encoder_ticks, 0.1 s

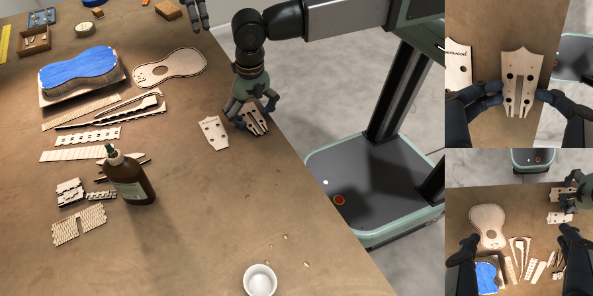R joints 0 106 186 0 -106 -90, 633 -174 226, 0 0 -100, 0 100 0, 126, tips 0 -75 146, 12 74 147, -12 74 147. L joints -17 84 124 0 -84 20, 569 15 8, 0 0 -100, -100 -5 0, 45, tips 0 32 130, 12 -30 131, -12 -30 130. Torso joints 676. Camera 777 514 561, -15 -62 -77, -93 35 -11
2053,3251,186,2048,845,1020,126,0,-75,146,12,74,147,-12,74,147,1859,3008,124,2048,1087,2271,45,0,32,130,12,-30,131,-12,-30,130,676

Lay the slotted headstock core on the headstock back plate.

2053,3251,186,2048,845,1020,126,0,-75,146,12,74,147,-12,74,147,1859,3008,125,2048,1086,2272,30,0,28,128,12,-28,131,-12,-26,129,676
